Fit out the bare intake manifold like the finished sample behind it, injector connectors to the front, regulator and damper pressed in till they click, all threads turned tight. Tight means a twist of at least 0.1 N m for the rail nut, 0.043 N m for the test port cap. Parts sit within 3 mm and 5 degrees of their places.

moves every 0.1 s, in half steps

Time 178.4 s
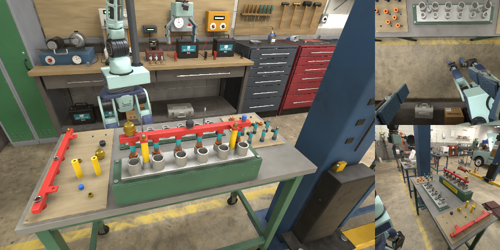C533 R492547523500600500413500450138e408474548

hold
B501501500
B503504500
B506509500
B510514500
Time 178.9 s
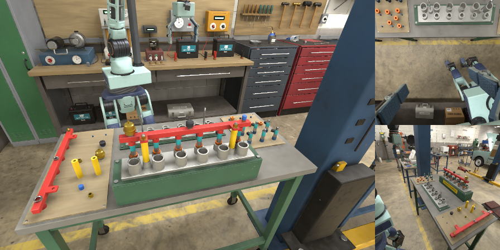C533 R495547522501600500413501450138e410474548

B513518500
B515521500
B518525500
B521529500
B523532500
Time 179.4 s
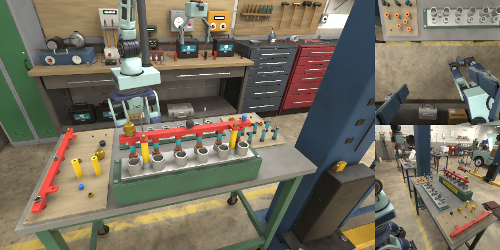C533 R512547521500600500413500450138e426474546

B524533499
B525535499
B526537500
B526538500
B526536500
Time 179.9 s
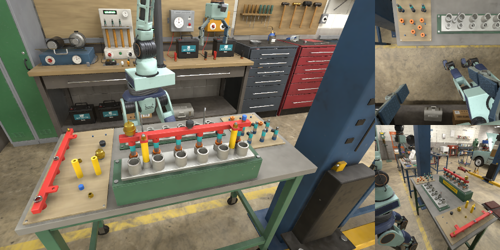C533 R534547519500600500413500450138e450474544

B526536500
B526536500
B525535500
B523533500
B521530500
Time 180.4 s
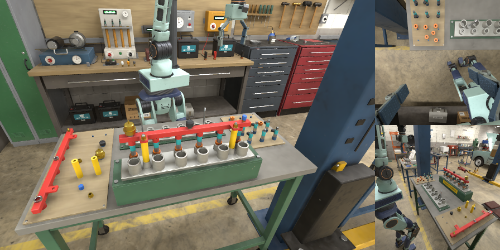C533 R560547516500600500413500450138e474474542

B519526499
B517524499
B515520500
B512516500
B509512500
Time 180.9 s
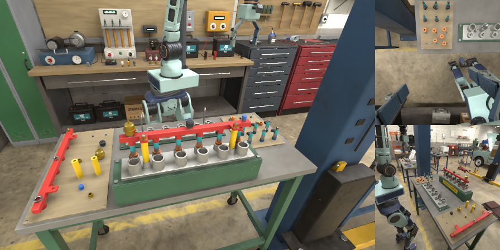C533 R574547514500600500413500451138e489474540

B505507500
hold
hold
hold
hold
hold
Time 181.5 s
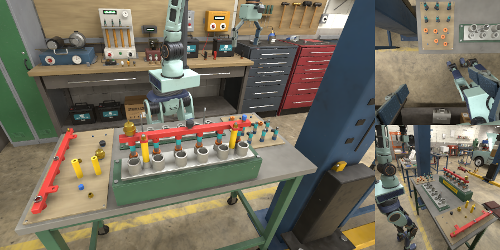C533 R575547514500600500413500451138e491474540

R497526490500502500460
R493556480500506500460
R492576471500508500460
R490588466500510500460
R490592466500510500460
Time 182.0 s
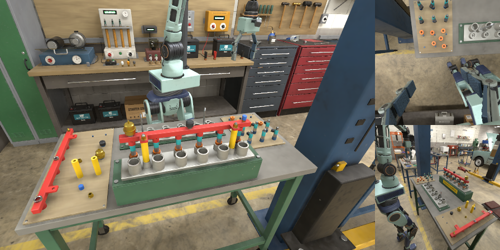C533 R573563508500600500410500456105e493474537

R490594466500510500460
R490594466498510499460
R490594466498510499464
R490592466500510500500
R491592464500508500500
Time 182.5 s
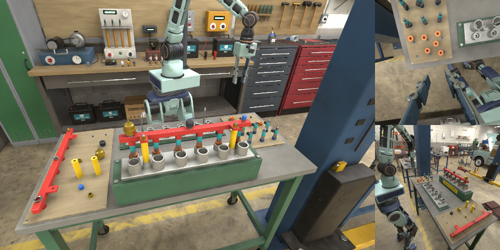C533 R571589499499600501406500465040e500477527

R490592466498508499500
R490594466498510499500
R491592468499510497500
R492590473499508497500
R494582482
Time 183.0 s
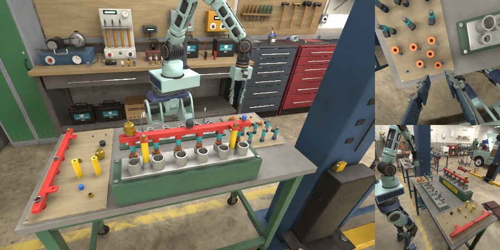C533 R568615490500600501404500473040e510485514

R497572492498502499500
R501554498
R500536500
R499518502
hold
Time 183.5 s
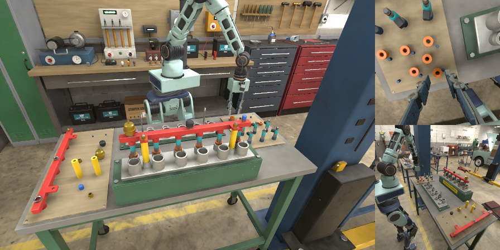C533 R568628489500600500404500474040e517491509

hold
hold
R501518498
R499534497
R499534497
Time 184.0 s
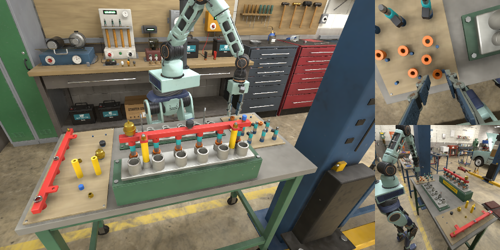C533 R568631488500600500404500474040e519492508

R500524500
R500512500500502500500
hold
hold
R500500500500500500479
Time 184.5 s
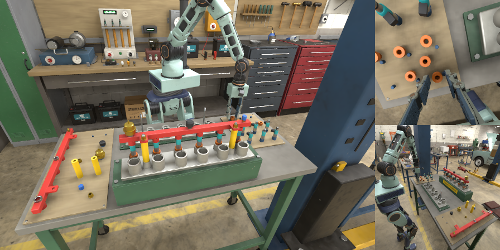C533 R568635488500600500403500475040e521494507

hold
hold
hold
hold
hold
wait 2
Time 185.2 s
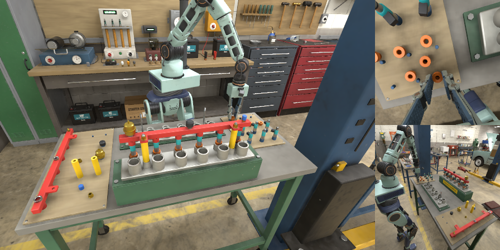C533 R568635488500600500403500475024e521494507

R500476500e482490501
R494454498
R465454486
R433470474
R413478464
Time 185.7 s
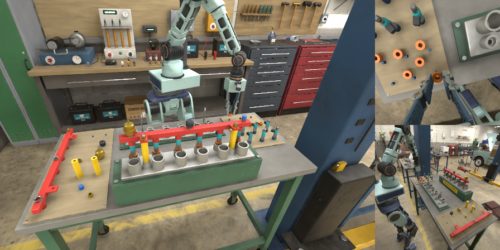C533 R563627486500600500403500474024e511488509

R405482463
R403486462
R405488463
R401490462
R402492464
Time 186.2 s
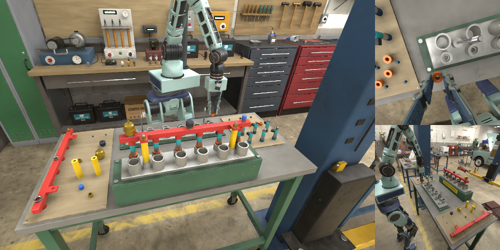C533 R533623475501600500403501474024e495482510

R401494462
R403496462
R403498462
R403498462
R399498461
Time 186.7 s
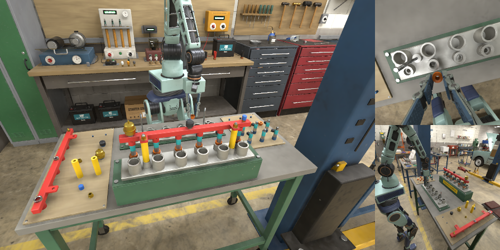C533 R506622465500600500403500474024e483481510

R401498462
R403498462e455504488
R403498462
R401498462
R401500462
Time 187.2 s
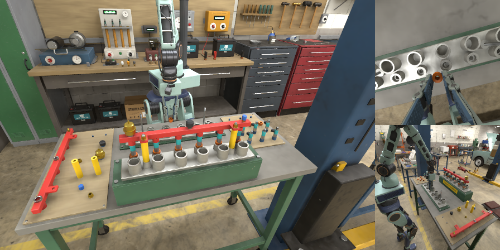C533 R478621455500600500403500474024e470482508

R403500462
R403498462
R399498461
R401500462
R410500465
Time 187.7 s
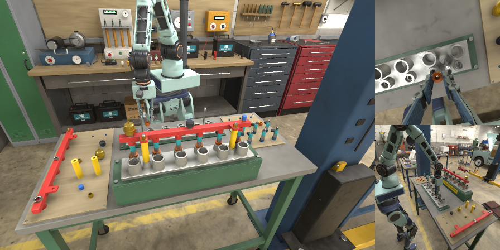C533 R453621446500600500403500474024e458486503

R428502470
R452512480
R470518488
R487512495
hold
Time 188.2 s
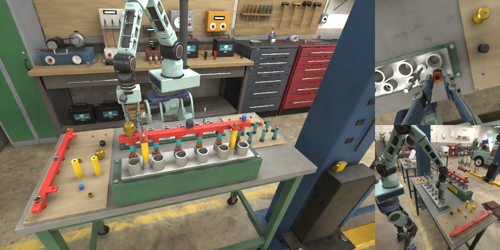C533 R438623440500600500403500475024e452491499

hold
R502500501
hold
R498504504
R498508506
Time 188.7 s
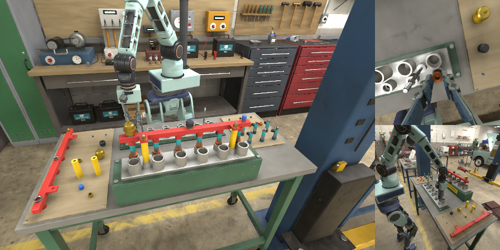C533 R438624440500600499403500474024e452491499

R498508504
R499508502
R500508500
R500510500
R500508500
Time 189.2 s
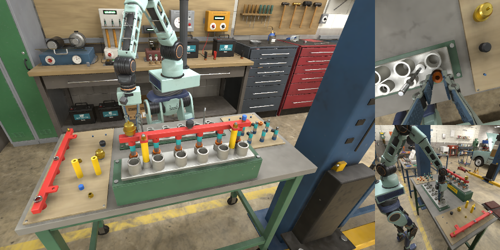C533 R438626441500600500403500474024e452491498

R500510500
R500510500
R500508500502500501512
hold
hold
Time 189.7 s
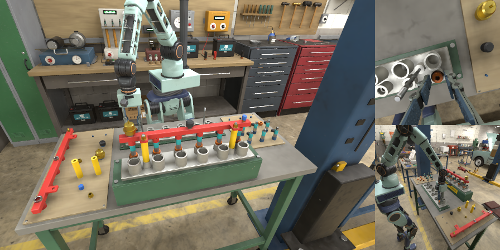C533 R438628441499600500403500474037e452493497

R500500500
hold
hold
R500484500
R507468503500500500503
R537470515
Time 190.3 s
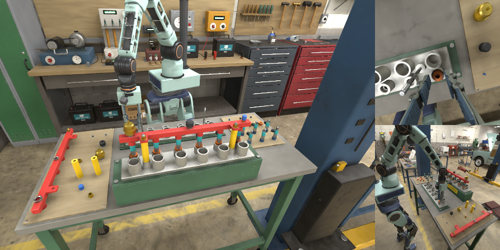C533 R439625441499600500403500475037e453491499

R570482529
R591492537500502500500
R597498542e538478522
R598502545501502498500
R599502543501502498500
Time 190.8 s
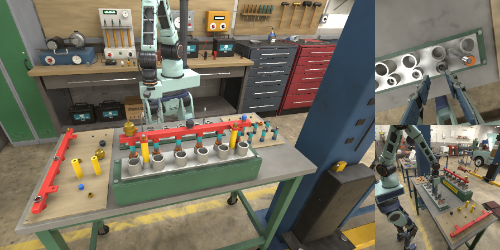C533 R462623451499600500403499476040e464484505

R601502539
R601502539501502498500
R601504537
R601502533501502498500
R605502528
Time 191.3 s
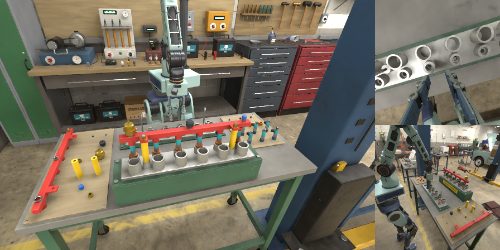C533 R488623460500600500403500477040e477481508

R604504525500502500500
R603504523
R604502521501502498500
R605502524
R607504523501502498500
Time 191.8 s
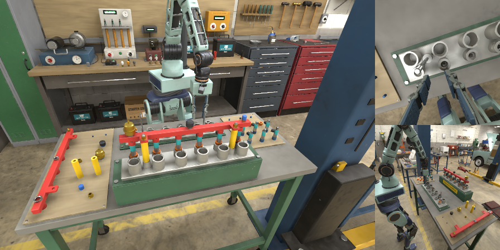C533 R520624467499600500402499479040e491482508

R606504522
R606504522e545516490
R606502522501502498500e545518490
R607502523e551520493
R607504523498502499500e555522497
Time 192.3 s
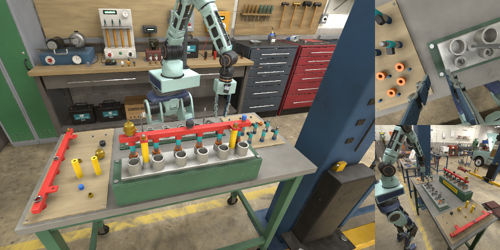C533 R549625473499600501402500481040e505487506

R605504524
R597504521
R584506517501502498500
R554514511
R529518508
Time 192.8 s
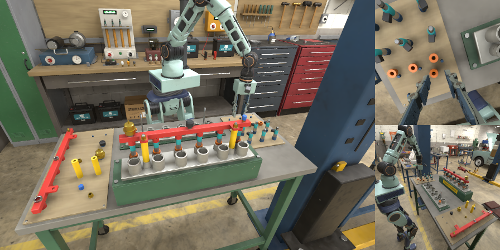C533 R573627478499600500402499483040e519494505

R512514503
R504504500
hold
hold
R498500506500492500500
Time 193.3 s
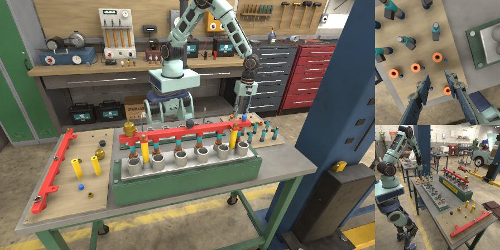C533 R575628478500600500402500483040e520496504

R495500511500482500500
R493500517501474498500
R490500520500470500500
R490500520500468500500
R492500520500470500500
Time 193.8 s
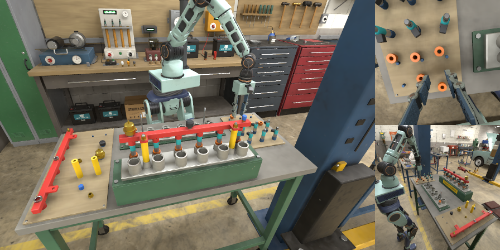C533 R573628482500600500407500462040e518494505

R491500516500474500500
R494500515500478500500
R495500511500484500500
R495500507500490500500
R497500503502494501500
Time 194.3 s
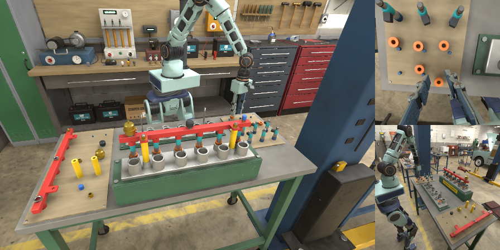C533 R571628486500600500418500443040e517493505

hold
R502500501500500500500
hold
hold
R497500503500508500500
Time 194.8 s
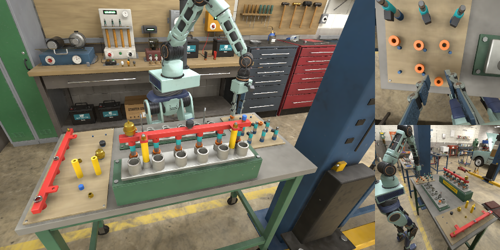C533 R571628486500600500418500442040e517493505

R494502508500516500500
R495502513500524500500
R492504514500530500500
R491506516500532500500
R492508514500528500500
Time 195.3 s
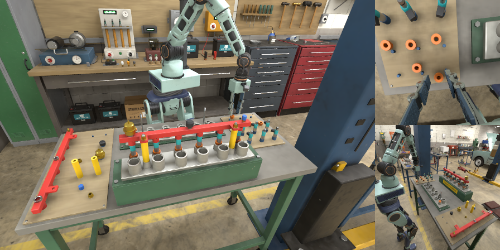C533 R570629489500600500408500460040e518492509

R495514513500522500500
R496520509500514500500
R498524506
R499522502500502500500
R499514502
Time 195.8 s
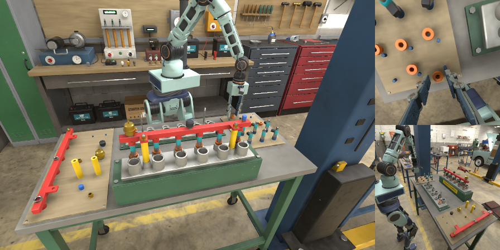C533 R569635492500600500403500474040e521493509

R500504500
hold
R500500500500500500479
R500500500
hold
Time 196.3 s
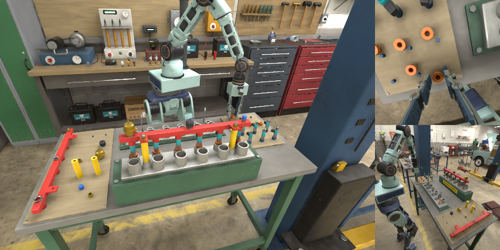C533 R568635492500600500403500474028e522494509

hold
hold
hold
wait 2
R500476500
R494454498
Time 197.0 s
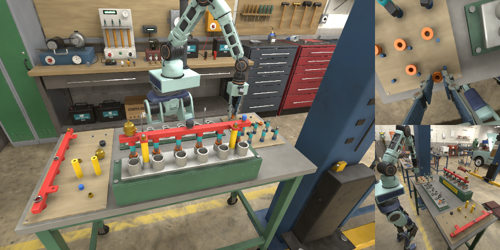C533 R569633492500600500403500474024e520492510

R467456486
R438470472
R418480464
R408484462
R408486462e439480496
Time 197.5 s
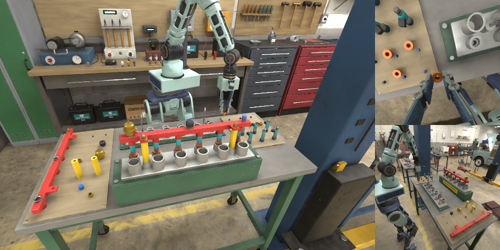C533 R551625485501600500403501474024e506485511

R406486459
R406488459
R408490460
R408492462
R406494461
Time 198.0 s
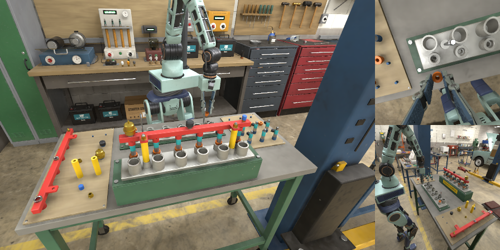C533 R528622475501600500403501474024e491481512

R406496459
R408498460
R408498460
R406498459
R405498459
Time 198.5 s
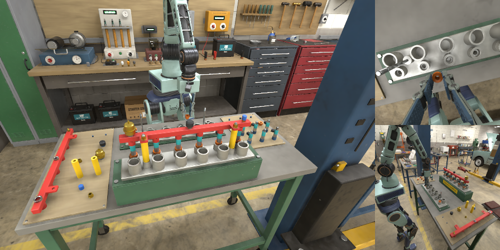C533 R499621464500600500403500474024e480480511

R406498459
R408498462
R408498460
R408498460
R408500460
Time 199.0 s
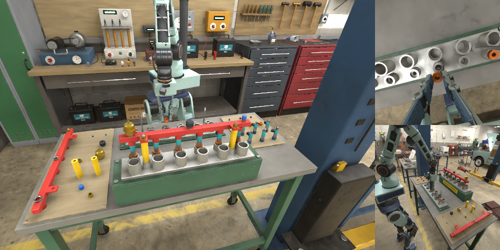C533 R476621454500600500403500474024e470482507

R418502464
R432504472
R452510480e470514483
R472516489e478514485
R490512494e493508491
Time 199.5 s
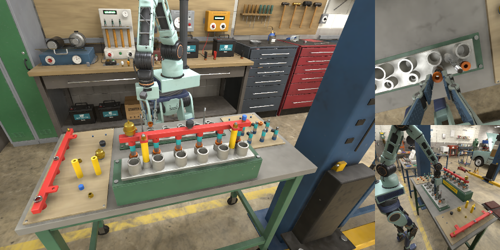C533 R457622446500600500403500474024e461486503

Re500502496
R500500500500500500500
hold
hold
R501504498
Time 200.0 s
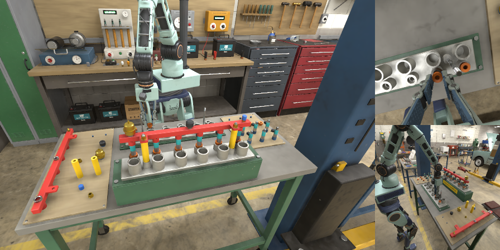C533 R456623446500600500403500474024e461486502

R501508498
R501508498
R502508501
R502508501
R500508500
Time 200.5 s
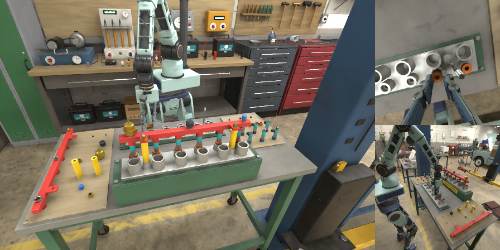C533 R456626446500600500403500474024e461488500

R500508500
R500508500
R500508500
R500508500500500500512
R500506500
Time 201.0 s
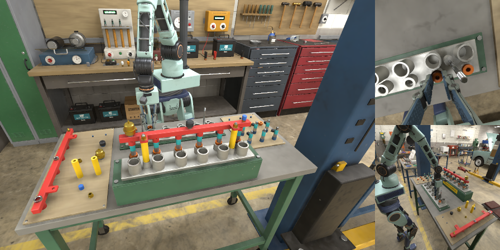C533 R456628446500600500403500474026e460489499

hold
hold
hold
hold
R500484500
R506468502500500500503
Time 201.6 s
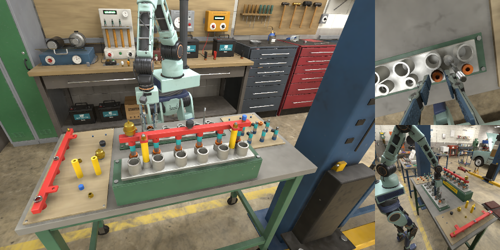C533 R456626446500600500403500474036e460488499

R535470514
R567482527
R585490535
R590496539
R594498541
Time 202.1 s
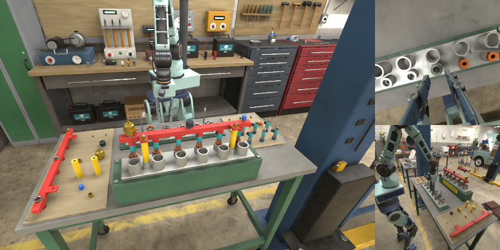C533 R474622453500600500403500474039e470483506

R592498540
R594498539
R594500539
R594500539
R597498538
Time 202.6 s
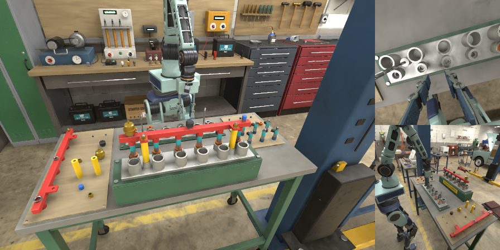C533 R503622464499600500403499474039e482480510

R598498530
R597498521
R599500511
R602500505
R604500499e540520477
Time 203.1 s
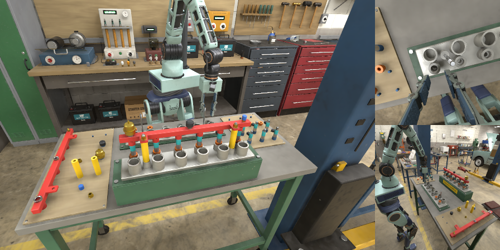C533 R531621468499600500403499474039e494482509

R602502499e540522475
R600506498
R603510497
R600514498
R598514499
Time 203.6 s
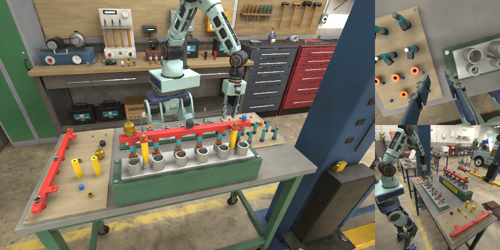C533 R559624467499600501403500474039e508490502

R587514499
R574514498
R550518499498500499500
R529522499
R513514501
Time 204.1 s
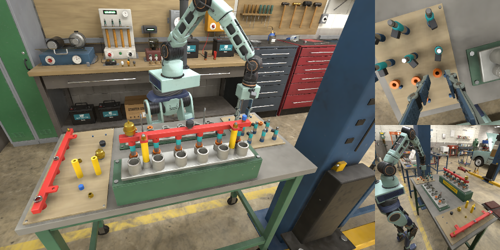C533 R574628467499600500403499474039e519498499

R503504499
hold
hold
R498516499
R498532499
